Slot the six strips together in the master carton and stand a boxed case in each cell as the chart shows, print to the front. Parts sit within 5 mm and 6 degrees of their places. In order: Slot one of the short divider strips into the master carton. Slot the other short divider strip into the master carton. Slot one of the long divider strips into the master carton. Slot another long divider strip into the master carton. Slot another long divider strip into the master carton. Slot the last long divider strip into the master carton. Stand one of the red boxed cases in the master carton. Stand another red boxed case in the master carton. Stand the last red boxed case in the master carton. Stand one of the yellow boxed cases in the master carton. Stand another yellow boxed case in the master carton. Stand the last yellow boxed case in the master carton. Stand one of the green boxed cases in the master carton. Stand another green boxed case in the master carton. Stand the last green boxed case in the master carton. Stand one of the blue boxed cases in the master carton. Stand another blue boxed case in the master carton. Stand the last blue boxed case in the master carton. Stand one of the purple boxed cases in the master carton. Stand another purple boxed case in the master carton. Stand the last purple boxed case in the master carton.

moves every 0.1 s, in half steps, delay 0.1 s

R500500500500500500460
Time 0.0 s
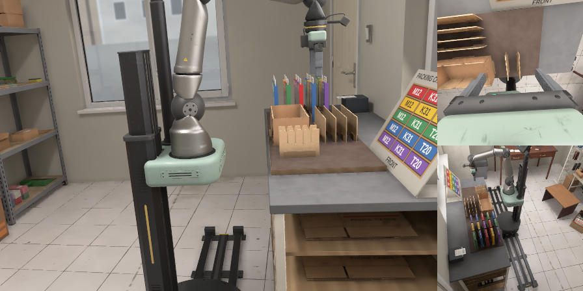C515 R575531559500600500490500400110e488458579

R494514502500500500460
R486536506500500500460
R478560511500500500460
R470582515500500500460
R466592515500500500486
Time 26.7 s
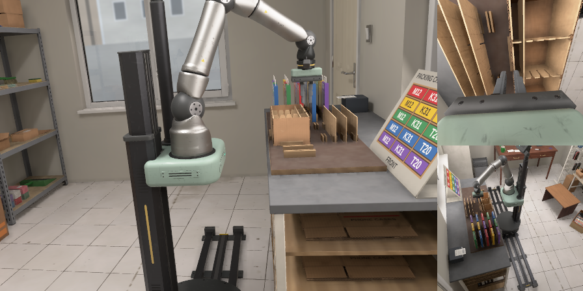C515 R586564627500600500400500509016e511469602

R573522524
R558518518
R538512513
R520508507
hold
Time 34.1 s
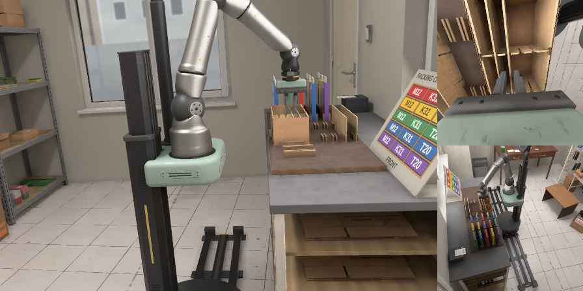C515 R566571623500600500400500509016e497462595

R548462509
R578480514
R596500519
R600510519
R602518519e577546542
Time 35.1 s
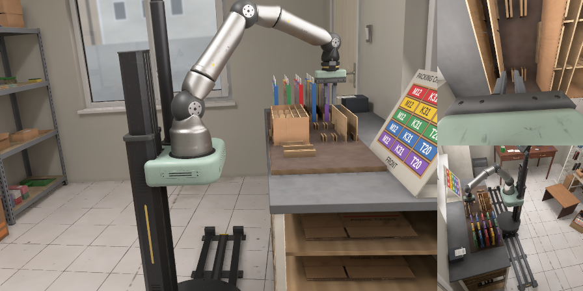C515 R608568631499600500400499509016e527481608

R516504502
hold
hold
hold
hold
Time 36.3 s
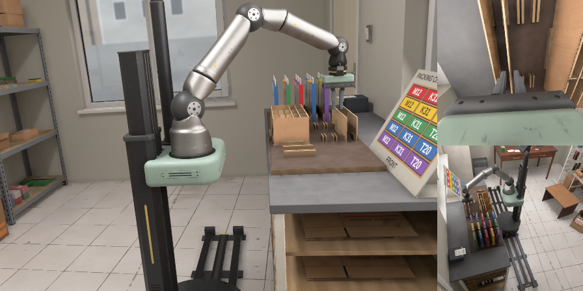C515 R611573623500600500400500509016e529481605

R498524484
R498514496
hold
R500500500
R500500500500500500484
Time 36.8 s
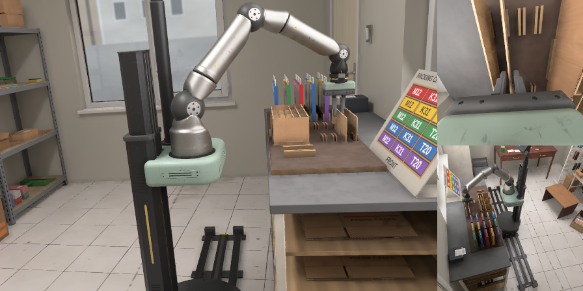C515 R610577619500600500400499509016e529481604

hold
R500500500
hold
hold
hold
R500478500
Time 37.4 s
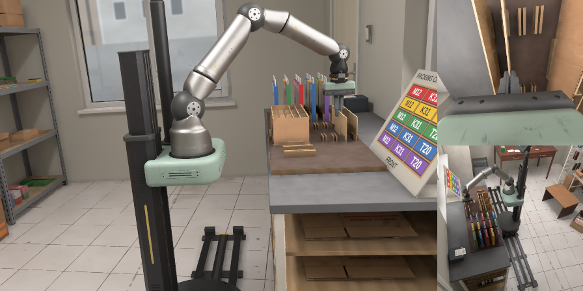C515 R610577619500600500400500509002e529481604

R498454500
R494438500
R484434502
R462432503
R440432506498500500500
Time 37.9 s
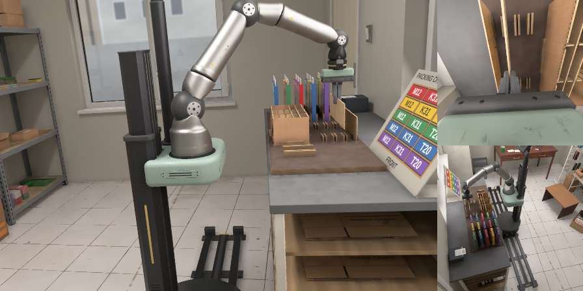C515 R606561620500600500400500509002e522475602

R426436508
R418446508498500500500
R412456508498500502500
R408464510498500502500
R404480509
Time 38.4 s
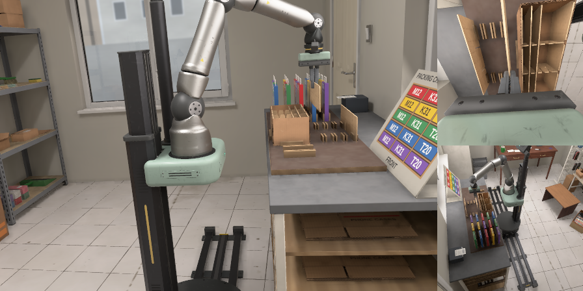C515 R583547622500600498400500509002e500463596

R404494509498500502500
R416506510
R430512508498500500500
R450512505498500500500
R470510503
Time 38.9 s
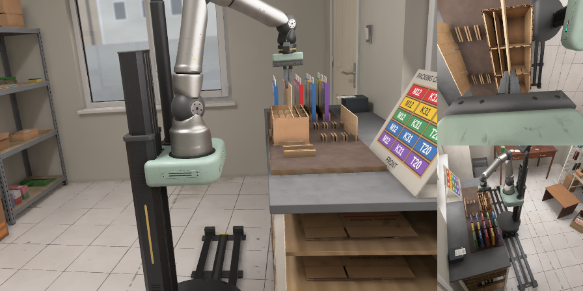C515 R561548624500600497400501509002e485458588

R486506502
hold
hold
hold
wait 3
R500510500
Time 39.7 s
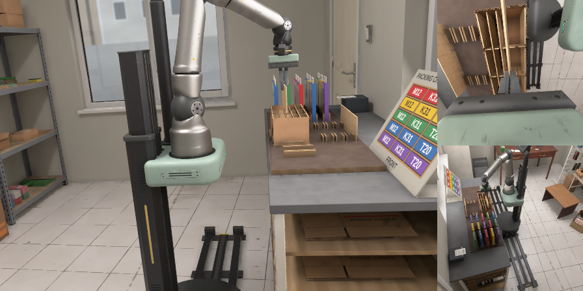C515 R560549624500600497400500509002e484458588

R500520500
R502518504
R500510506
R500510506
R500516502
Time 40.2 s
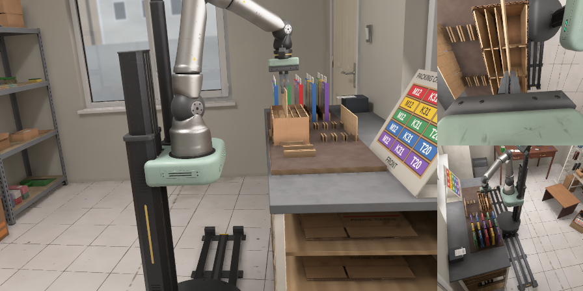C515 R560552625500600497400500509002e486458589

R500528500502500500500
R500536498504500500500
R500540496504500500500
R500542496504500500500
R500542498
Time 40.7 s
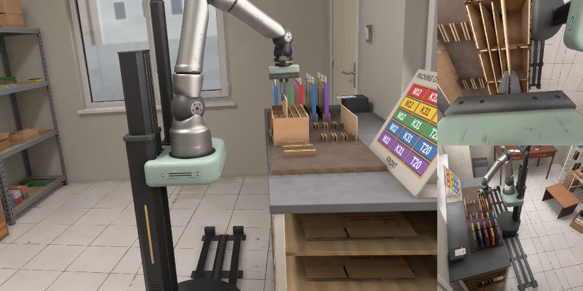C515 R560561625500600499400500509002e489459591

R500542500
R500546500
R500546498
R500538500
R498524500
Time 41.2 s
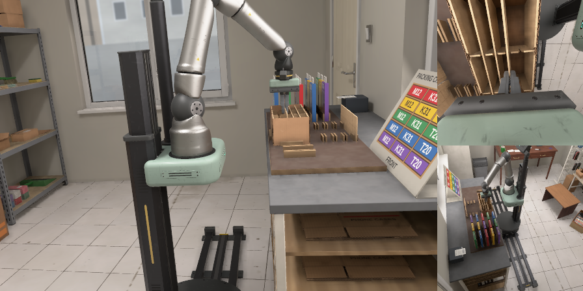C515 R560574624500600500400500509002e494461595

R500512500
hold
R500502500
hold
R500502500500500500514
hold
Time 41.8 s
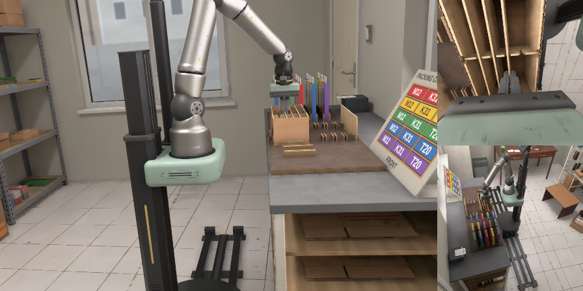C515 R560576624500600500400500509002e495461595

hold
hold
R500494500
R500474500
R502452500
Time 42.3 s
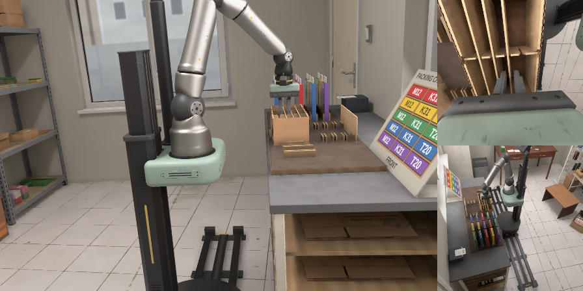C515 R560576624500600500400500509016e495461595

R508444502
R520446503
R552460505
R584476510
R602494513
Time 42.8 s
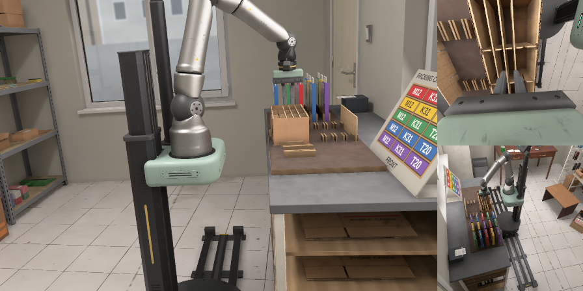C515 R568562625500600500400500509016e497462595

R606506513
R606514511
R606518513
R606518513
R604518513
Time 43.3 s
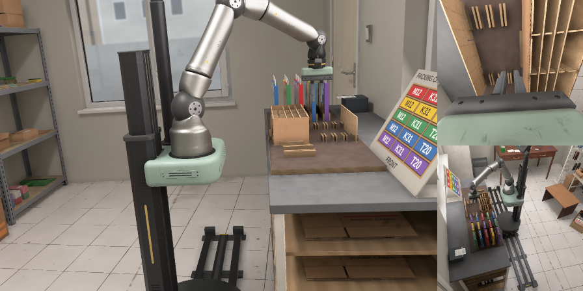C515 R594564628499600500400499509016e515471603

R596518511
R582516508
R558512508
R536506505
R518502502
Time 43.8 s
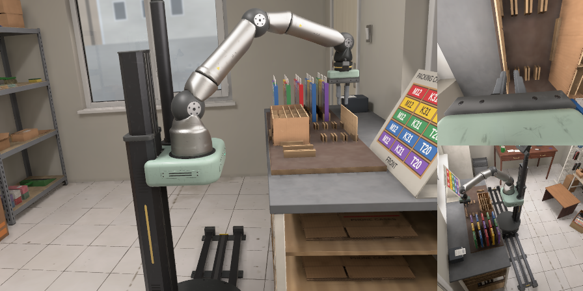C515 R619568631499600500400499509016e535488608

hold
hold
hold
hold
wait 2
R497510478
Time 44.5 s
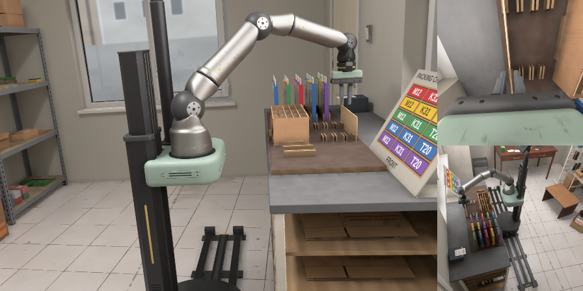C515 R621568631500600500400500509016e536489608

R495520456
R495526446
R495530450
R497530464
R498524482
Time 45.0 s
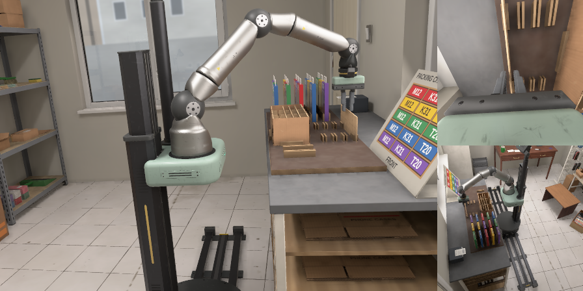C515 R619574621500600500400500509016e535487604

R500514496
hold
hold
R500500500500500500484
hold
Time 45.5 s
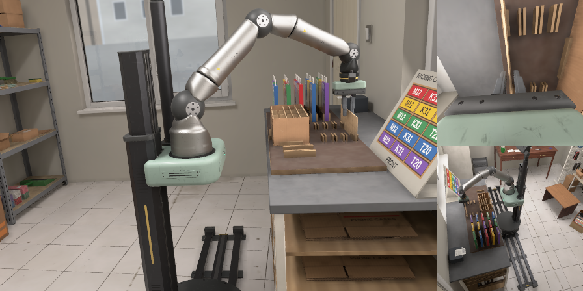C515 R619577618500600500400500509015e536487603

hold
hold
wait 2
R498476500
R498452500
R492440502
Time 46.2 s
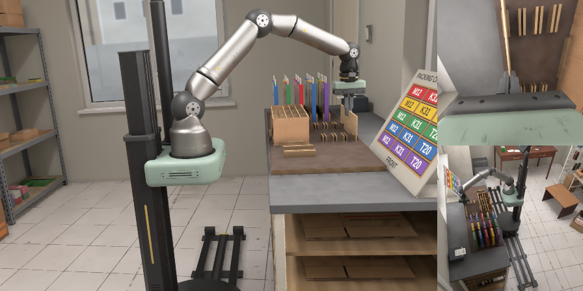C515 R619575618500600500400500509002e535486603

R482438504
R458434503
R432436504498500500500
R416444508
R410454510
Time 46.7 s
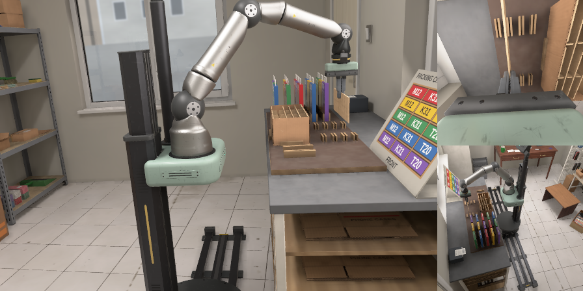C515 R610558619500600500400500509002e524476601

R406460509498500502500
R402464509
R400472511498500502500
R400478511
R398490511498500502500
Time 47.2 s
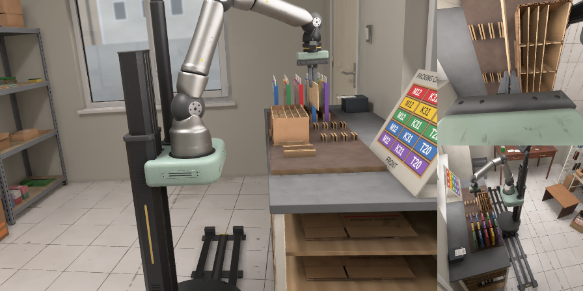C515 R581547622500600498400500509002e497461594

R400502509
R410510508498500500500
R424514508
R446512507
R468510503
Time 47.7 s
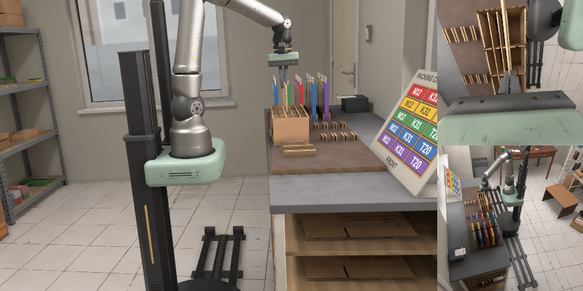C515 R558548625500600497400501509002e483458586

R484506502500500502500
hold
hold
hold
hold
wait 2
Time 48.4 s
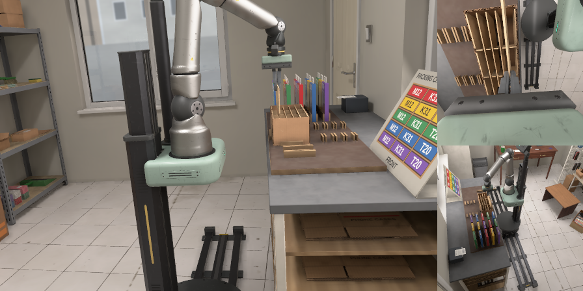C515 R553549625499600497400500509002e481457585

R502510500
R504518500
R504516502
R502512504
R500512504
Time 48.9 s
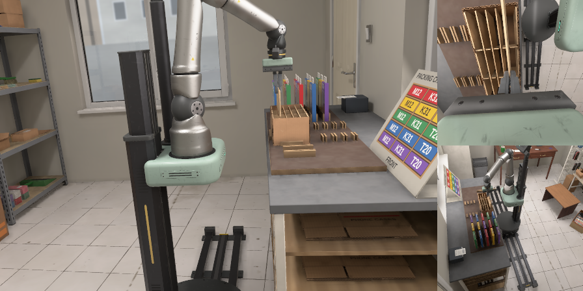C515 R554552625499600497400500509002e482457586

R500516502
R498526500
R498536498504500498500
R500540496506500498500
R500542496504500500500
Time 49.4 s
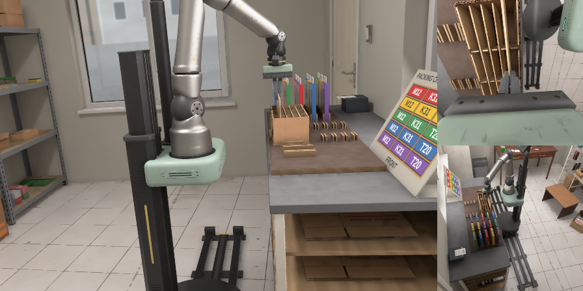C515 R554560625500600499400500509002e484458587

R500544498
R500542500
R500544500
R500546500
R500538500
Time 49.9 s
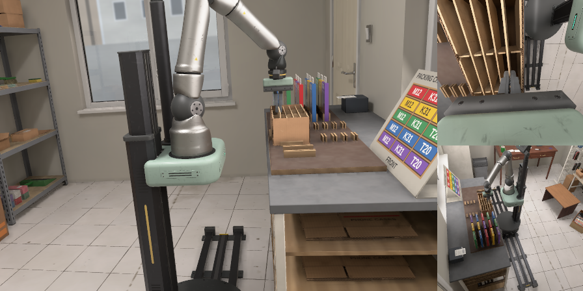C515 R554573625500600500400500509002e490459592

R498526500
hold
R500502500
hold
hold
R500502500500500500514
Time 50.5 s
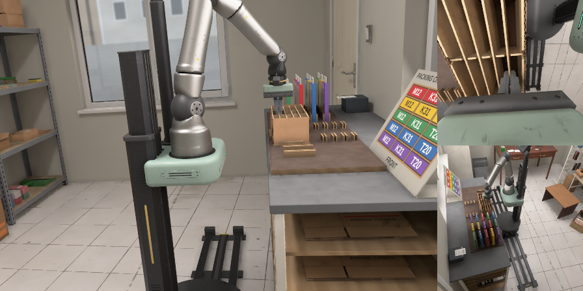C515 R554576625500600500400500509002e492460593

hold
hold
hold
R500484500
R500458500
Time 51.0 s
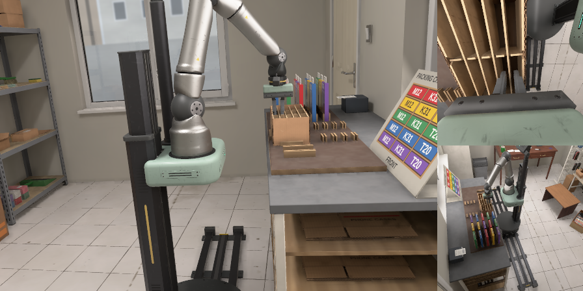C515 R554576625500600500400500509016e491460592

R496432502
R490414504
R482402508
R472400513
R464402517
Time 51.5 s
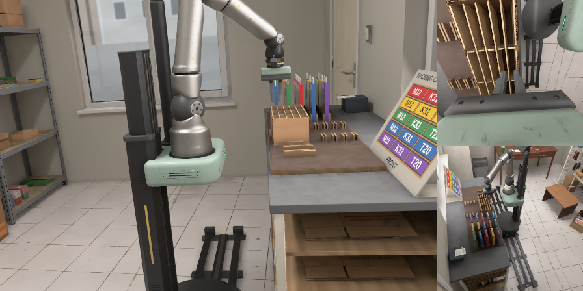C515 R551554626500600500400500509016e478457583

R457402519
R455402519
R453404519
R455410519
R462420517e485502480
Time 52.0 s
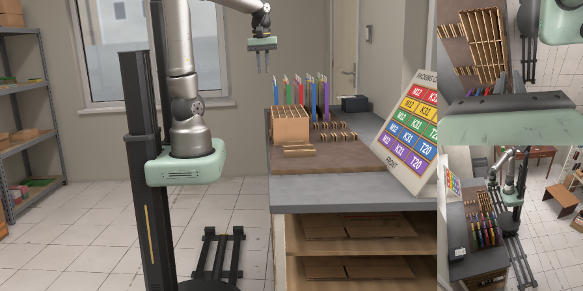C515 R540529631500600500400500509016e469457576

R470438515
R480458509
R488476506
hold
hold
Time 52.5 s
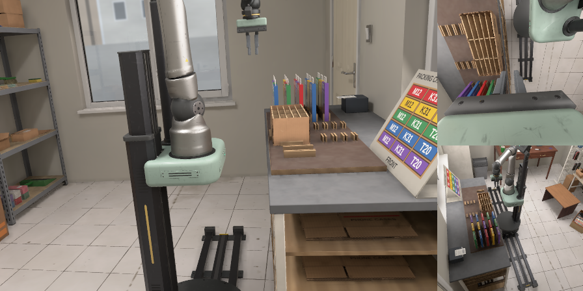C515 R532513634500600500400500509016e465457573

hold
hold
hold
B500505500
B500514500
B500525500
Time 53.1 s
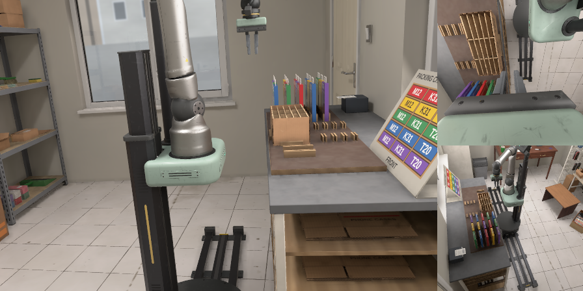C515 R532514635500600500400500509016e466457575

B500534499
B500542499
B500550499
B500556499
B499560499
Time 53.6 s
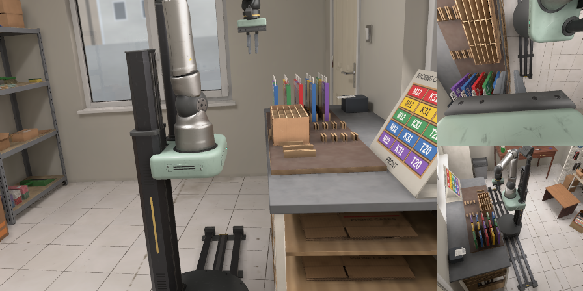C515 R535514658500600500400500509016e468457600

B499564499
B500566499
B500566499
B499565499
B499562499
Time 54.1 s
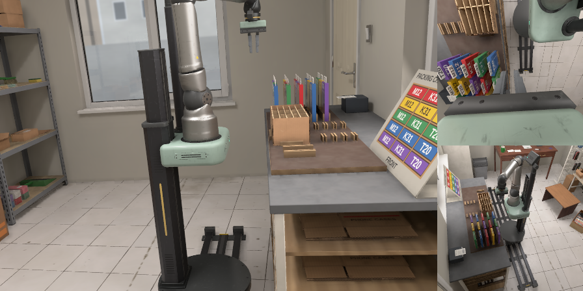C515 R538514694500600500400500510016e471457636

B500558499
B500552499
B499546500
B499538500
B500529499
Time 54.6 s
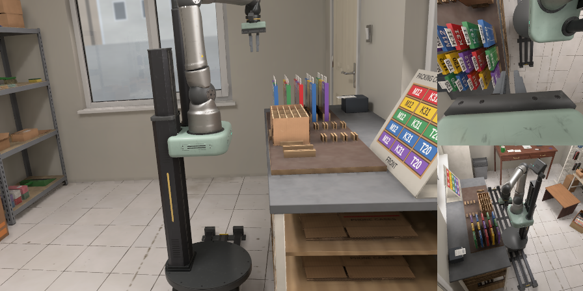C515 R541514723500600500400500510016e474457664

B500519499
B500509500
hold
hold
hold
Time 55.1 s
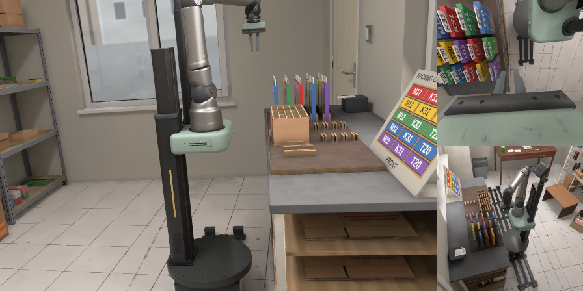C515 R542514730500600500401500510016e474457669

hold
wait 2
R504502500
R512504500
R520504499498500498500
R524508499e505498520
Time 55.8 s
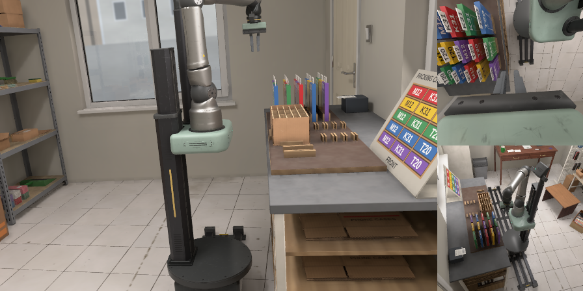C515 R543514730500600500401500510016e476457670

R530510497496500498500e507498526
R538512495e515500524
R544514493e521500523
R546516489498500500500e525500523
R548518487e529500521
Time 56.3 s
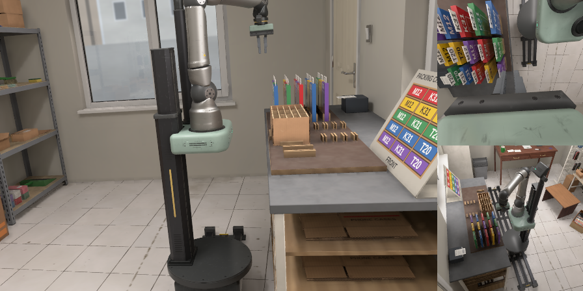C515 R553517728501600497401501510016e480457677

R550518485e532502515
R551518481500498500500
R549518479
R547516477502500500500
R543514477504500500500
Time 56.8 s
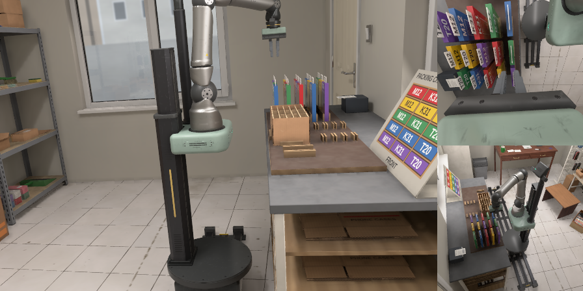C515 R567522723501600497400501509016e489457680

R537514479e526502495
R529510481502500500500e524502491
R525508481
R518506488502500500500
R508502496502500500500
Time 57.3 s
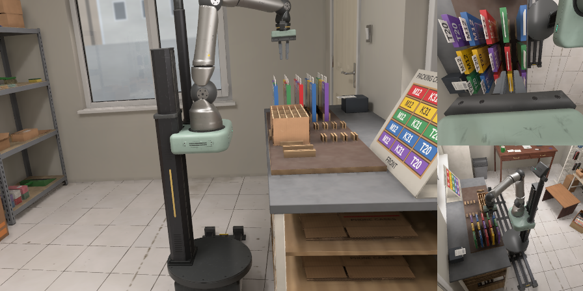C515 R576525718500600499400500509016e495458679

hold
hold
hold
R498522500
R498546500
